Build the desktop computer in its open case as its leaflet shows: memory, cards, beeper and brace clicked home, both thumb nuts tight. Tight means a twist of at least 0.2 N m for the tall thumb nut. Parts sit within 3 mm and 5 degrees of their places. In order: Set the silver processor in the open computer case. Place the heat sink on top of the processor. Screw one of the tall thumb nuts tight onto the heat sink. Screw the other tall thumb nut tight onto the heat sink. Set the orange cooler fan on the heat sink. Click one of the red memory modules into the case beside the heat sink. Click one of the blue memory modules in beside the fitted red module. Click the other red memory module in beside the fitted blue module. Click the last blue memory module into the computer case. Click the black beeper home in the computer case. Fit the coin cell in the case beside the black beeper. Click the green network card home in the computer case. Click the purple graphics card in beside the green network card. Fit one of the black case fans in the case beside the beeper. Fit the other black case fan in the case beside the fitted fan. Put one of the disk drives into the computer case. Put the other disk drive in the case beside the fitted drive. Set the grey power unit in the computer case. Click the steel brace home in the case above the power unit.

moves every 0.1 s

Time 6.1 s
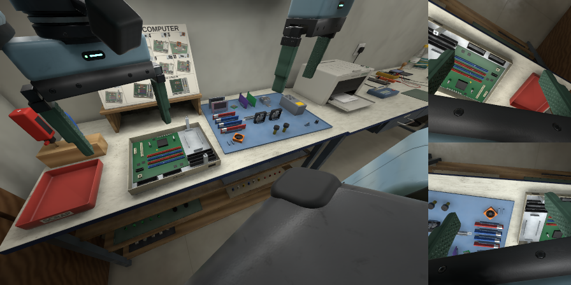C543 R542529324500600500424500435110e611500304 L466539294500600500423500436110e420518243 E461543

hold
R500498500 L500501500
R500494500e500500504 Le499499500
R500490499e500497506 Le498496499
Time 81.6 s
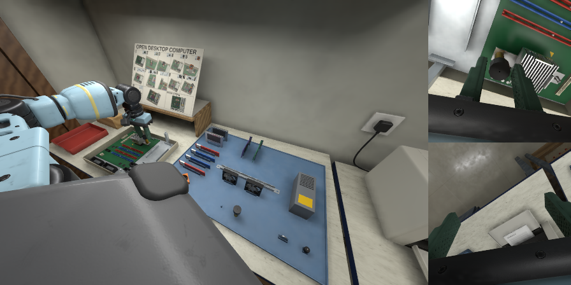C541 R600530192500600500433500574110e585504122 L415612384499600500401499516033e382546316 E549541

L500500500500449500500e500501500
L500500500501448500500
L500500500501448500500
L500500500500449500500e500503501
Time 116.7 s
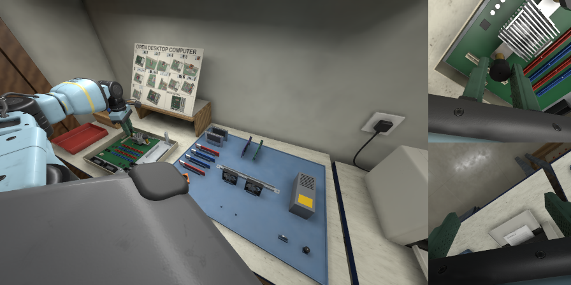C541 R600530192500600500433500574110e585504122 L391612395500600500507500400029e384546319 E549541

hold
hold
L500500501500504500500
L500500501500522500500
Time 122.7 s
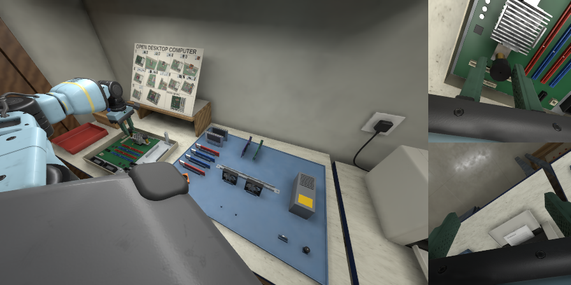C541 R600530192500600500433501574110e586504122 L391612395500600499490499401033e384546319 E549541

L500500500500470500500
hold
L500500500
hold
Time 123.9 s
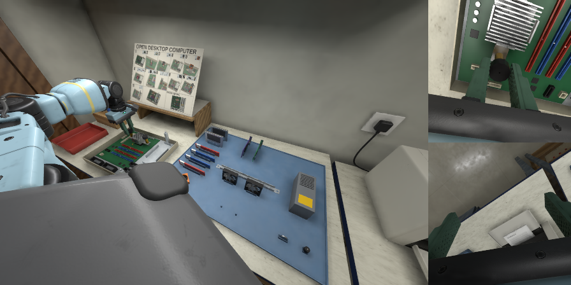C541 R600530192500600500433500574110e586504122 L391612395500600499456499410025e384547319 E549541

L500500501500551500500
L500500501500551500500
L500500501500551500500e499502500
L500500501500552500500
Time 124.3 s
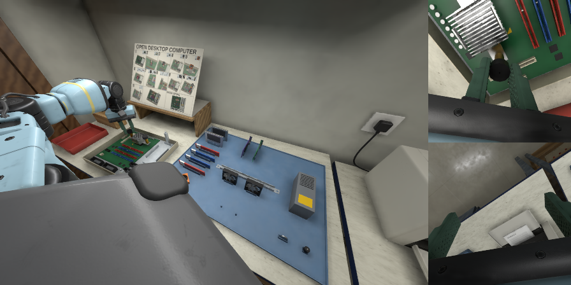C541 R600530192500600500433500574110e586504122 L391612395499600499406499467025e384547319 E549541

L500500501500552499500
L500500501500551499500
L500500501501551500500e498502499
L501500501501551500500
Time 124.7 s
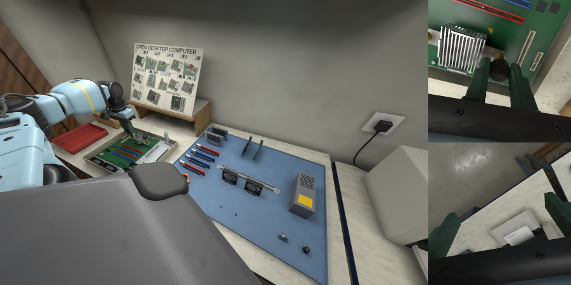C541 R600530192500600500433500574110e586504122 L391612395499600500410500543025e384547319 E549541

L501500501500552500500
L501500501500552499500
L501500501500552499500e499502500
L501500501500551500500
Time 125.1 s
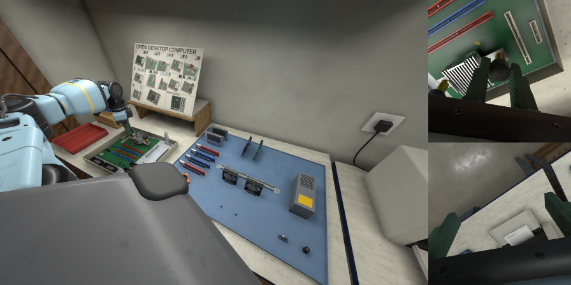C541 R600530192500600500433500574110e586504122 L391612395499600500467500594025e384547319 E549541

L501500501500551500500
L501500501500552499500
L501500501500551499500e499502500
L501500501500551500500
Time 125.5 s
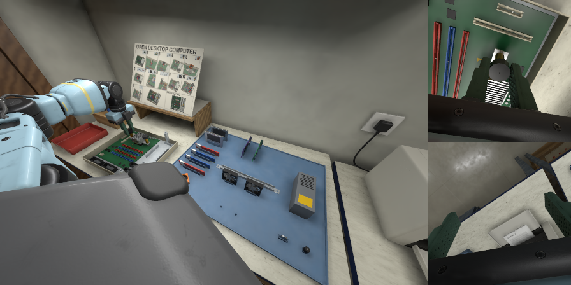C541 R600530192500600500433500574110e586504122 L391612395500600500534500594025e384547319 E549541

L501500501500552500500
L501500500500552500500
L501500500500551499500e499501500
L501500500500551499500
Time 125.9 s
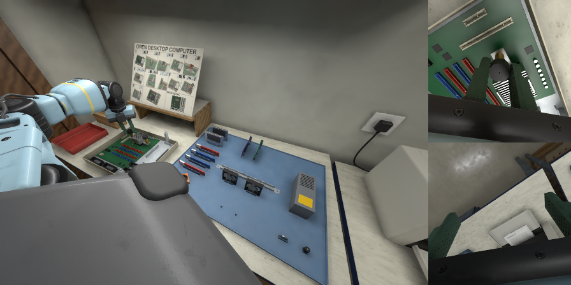C541 R600530192500600500433501574110e586504122 L391612395500600500594500533025e384547319 E549541

L501499500500539499500
L501499500500519500500
hold
hold
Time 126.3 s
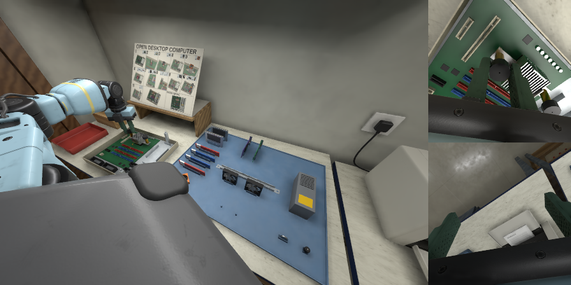C541 R600530192500600500433501574110e586504122 L391612395500600500600500507025e384547319 E549541

L501499500500500500514
L501499500500500500508
hold
hold
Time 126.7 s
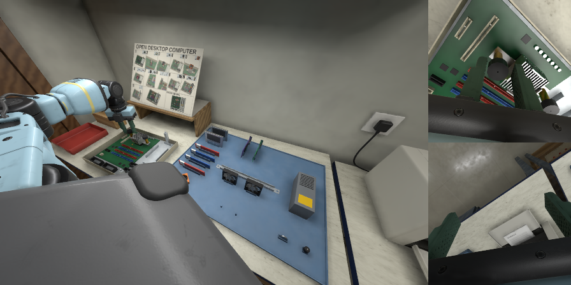C541 R600530192500600500433500574110e585504122 L391612395500600500600500507033e384547319 E549541

L499501500500496500500
L499501500500478500500
L499500500500458500500e498502499
L500500500500450500500
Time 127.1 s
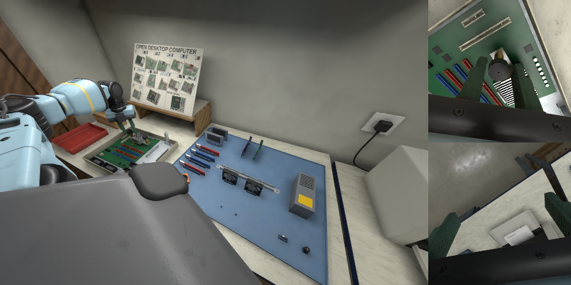C541 R600530192500600500433500574110e586504122 L391612395500600500588500548033e384547319 E549541

L500500500500449500500
L500500500500449500500
L500500500500448500500e499501499
L500500500500448500500
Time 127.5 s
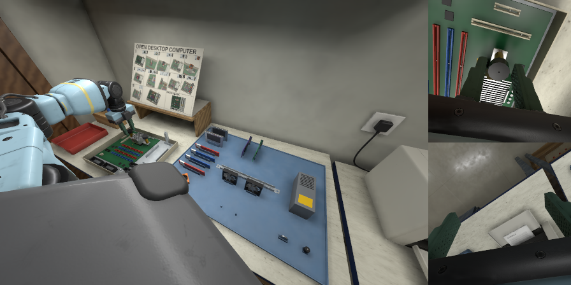C541 R600530192500600500433500574110e585504122 L391612395500600500529500596033e384547319 E549541

L500500500500448500500
L500500500500448500500
L500500500499449500500e500502501
L500500500499449500500
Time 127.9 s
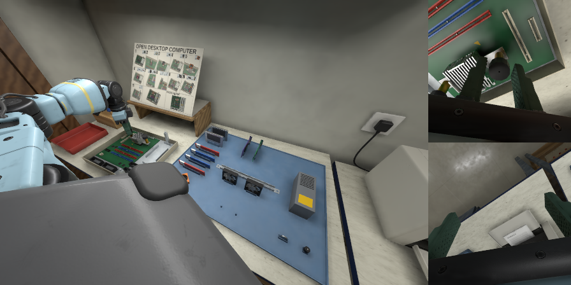C541 R600530192500600500433500574110e585504122 L391612395500600500453500588033e384547319 E549541

L500500500500448501500
L500500500500448501500
L500500500500449500500
L500500500500449500500e499502500
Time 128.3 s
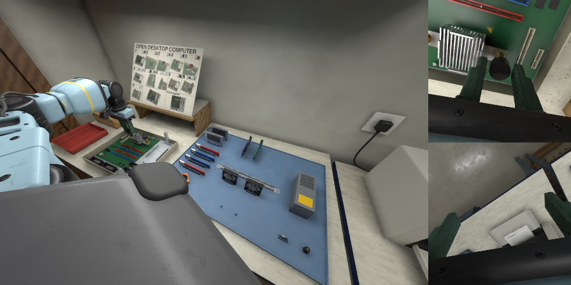C541 R600530192500600500433501574110e585504122 L391612395499600500404499529033e384546319 E549541

L500500500500448500500
L500500500500448500500
L500500500500449500500
L500500500500448500500e499502501
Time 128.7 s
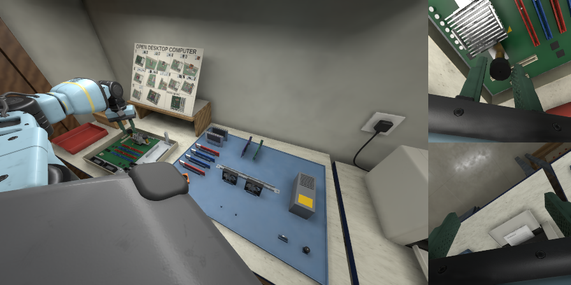C541 R600530192500600500433501574110e585504122 L391612395499600499408499462033e384546319 E549541

L500500500500448500500
L500500500500449500500
L500500500500449500500
L500500500500449500500
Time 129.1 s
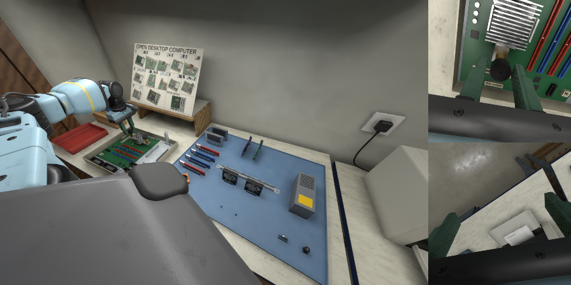C541 R600530192500600500433500574110e586504122 L391612395500600499471499404033e384546319 E549541

L500500500500452500500e498502498
L500500500500470500500
hold
hold
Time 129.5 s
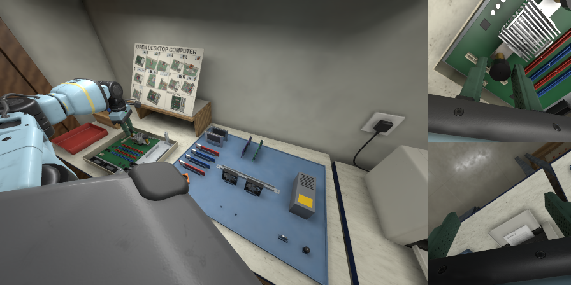C541 R600530192500600500433501574110e586504122 L391612395500600499508499400033e384547319 E549541

hold
L500500500500500500467
hold
hold
hold
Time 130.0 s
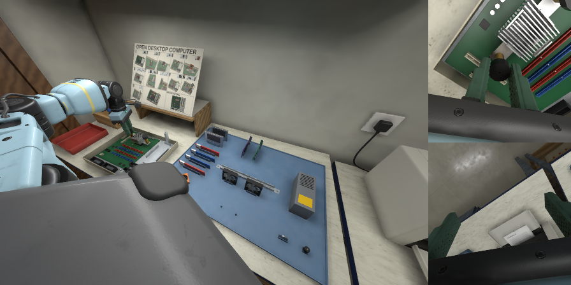C541 R600530192500600500433500574110e586504122 L391612395500600499508499400025e384547319 E549541

L500500501500512500500
L500500501500533500500
L500500501500547500500
L500500501500552500500
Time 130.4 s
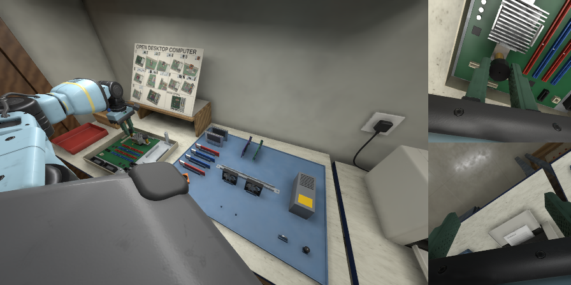C541 R600530192500600500433500574110e586504122 L391612395500600499466499406025e384546319 E549541

L500500501500552500500e499502499
L500500501500552499500
L500500501500552499500
L500500501501552500500
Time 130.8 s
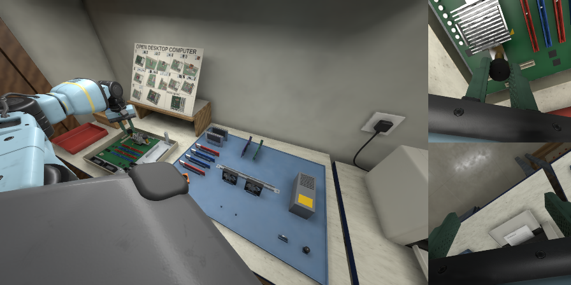C541 R600530192500600500433500574110e585504122 L391612395500600499414499449025e384547319 E549541

L500500501501553500500
L500500501500553500500e499502500
L501500501500552500500
L501500501500552499500
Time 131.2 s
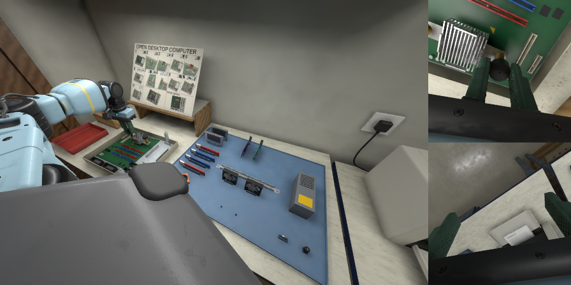C541 R600530192501600500433501574110e586504122 L391612395499600500406499534025e384547319 E549541

L501500501500552499500
L501500501500553500500e499502500
L501500501500540500500
L501500501500519499500
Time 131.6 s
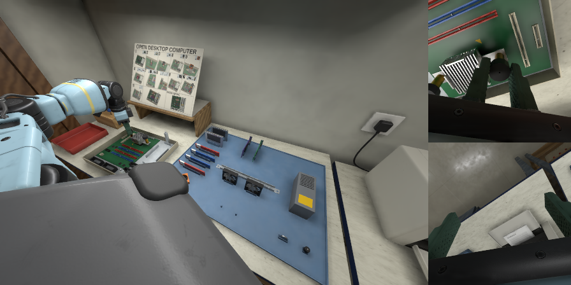C541 R600530192500600500433501574110e586504122 L391612395499600500452500588025e384547319 E549541

hold
hold
L501500501500523500500
L501500501500542500500
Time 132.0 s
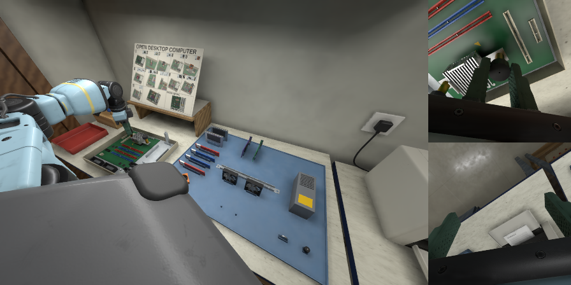C541 R600530192500600500433500574110e586504122 L391612395500600500469500595025e384547319 E549541

L501500501500530500500
L501500501500511500500
hold
hold
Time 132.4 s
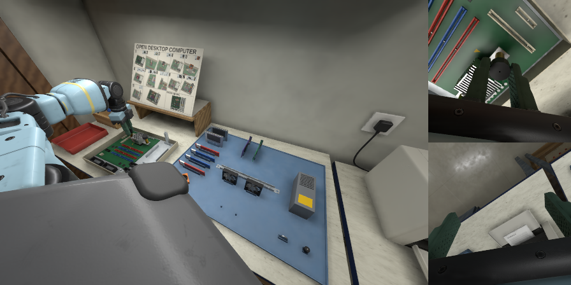C541 R600530192500600500433500574110e585504122 L391612395500600500496500600025e384547319 E549541

L500500501500523500500
L500500501500542500500e499502499
L500500501500530500500
hold
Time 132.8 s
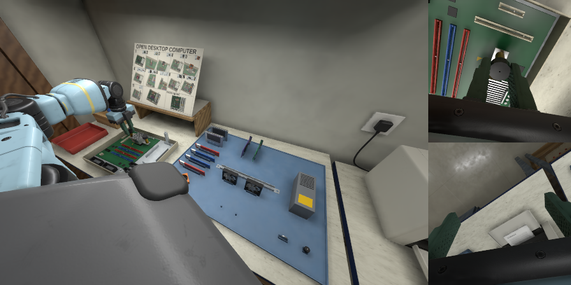C541 R600530192500600500433500574110e585504122 L391612395499600500534501594023e384547319 E549541

hold
hold
L500500501500520499500
L500500501500536499500
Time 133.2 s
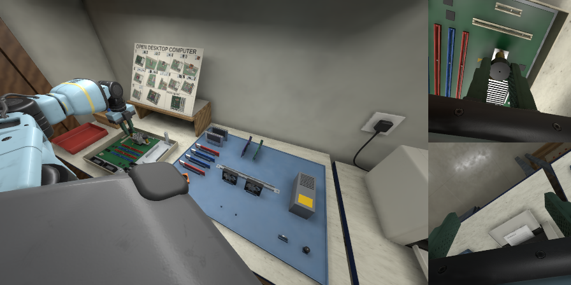C541 R600530192500600500433500574110e585504122 L391612395500600499545501589023e384547319 E549541

L500500501500526500500
L500500501501510500500
hold
hold
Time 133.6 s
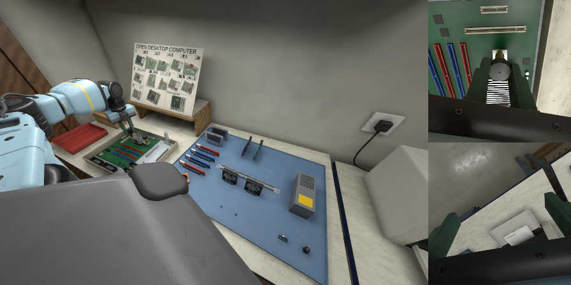C541 R600530192500600500433500574110e585504122 L391612395500600500564500577024e384547319 E549541

L501500501500501500515
L501500501500501500509
hold
hold
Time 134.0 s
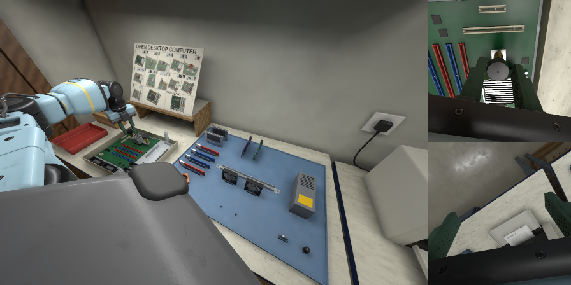C541 R600530192500600500433501574110e585504122 L391612395500600500564500577033e384547319 E549541

L499497499
L499484499
L502472497
L513473489500495500500e492502491
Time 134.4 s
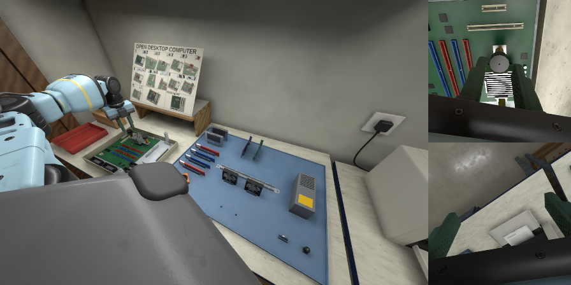C541 R600530192500600500433501574110e585504122 L391606394500600500564500576033e383546318 E549541

L526482479500490500500
L534490472500487500500
L538496468499486500527
L540499467499485500500e492502488
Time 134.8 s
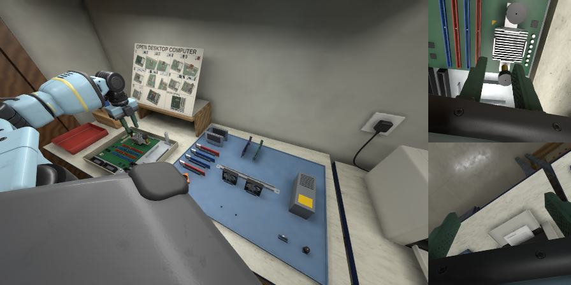C541 R600530192500600500433501574110e586504122 L405600383500600500550500587037e378547311 E549541

L540500468499485500500e495503492
L540501467500485499500e496502493
L540501467500485499500e497500495
L540501467499485500500
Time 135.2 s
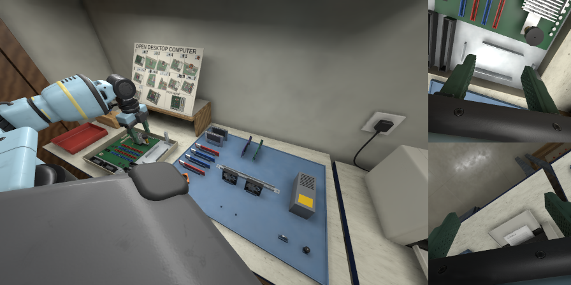C541 R600530192500600500433501574110e585504122 L423600369500600501529499596060e376547308 E549541

L541501468499485500500
L541501467499485499500e504502507
L540500467499485499500e507503510
L540501468499485499500e508500513
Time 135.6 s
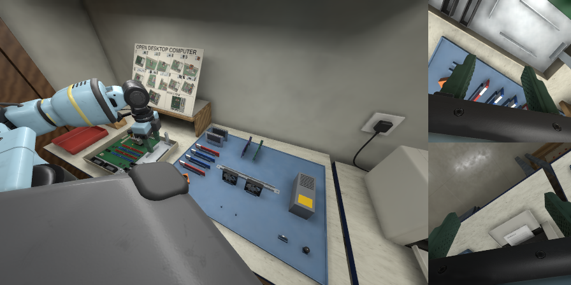C541 R600530192500600500433501574110e586504122 L441600355500600500506500600060e378547311 E549541

L540503468499486500500e512499518
L540505468500486500500e515498521
L539508468500485500500e518498523
L537515469499486499500
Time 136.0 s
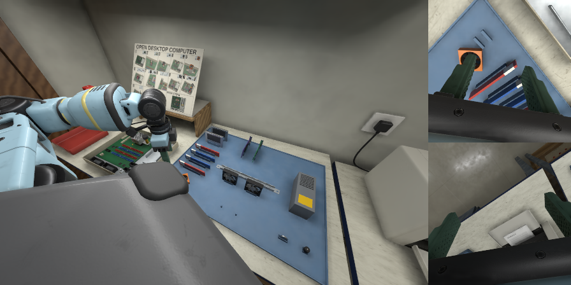C541 R600530192500600500433501574110e586504122 L458603341499600501484499599060e385547320 E549541

L533521473499488499500
L523525482500491499500
L512525490500495499500
L504515496
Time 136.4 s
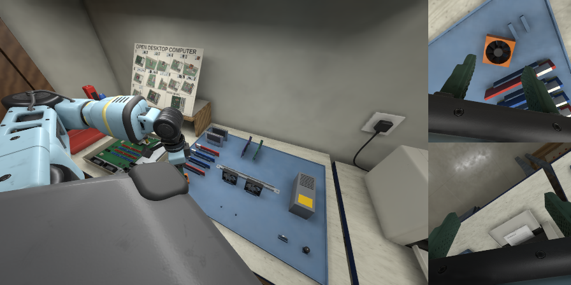C541 R600530192500600500433501574110e585504122 L468613333500600500471500596060e392546328 E549541

hold
L500500500
hold
L500502500
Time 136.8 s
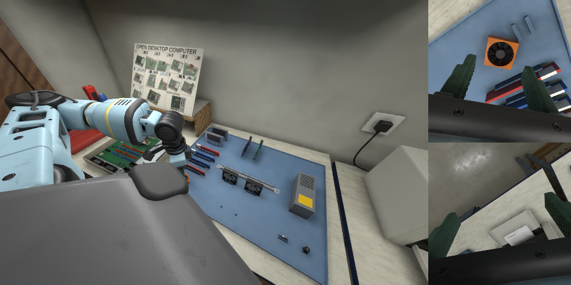C541 R600530192500600500433500574110e586504122 L469614332500600500471500596060e393547328 E549541

L499513500500499501500
L498524500500498501500
L499525501
L500519500
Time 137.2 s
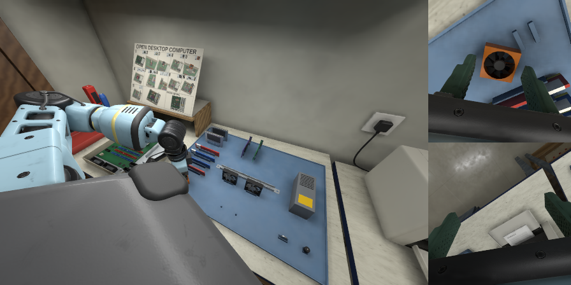C541 R600530192500600500433500574110e586504122 L468622333499600500469500595060e394547329 E549541

L500511500
hold
hold
L500499500500500500460
L500499500500500500460
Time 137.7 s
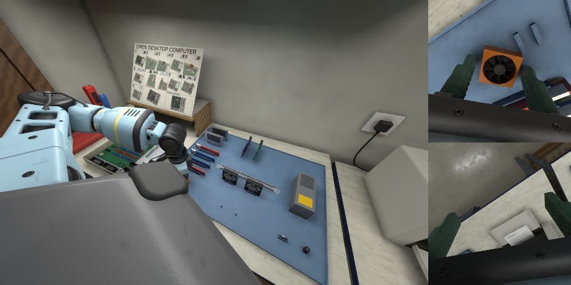C541 R600530192500600500433500574110e586504122 L468625333499600500469500595060e395547330 E549541

L500500500500500500460
hold
hold
L500500500500500500460
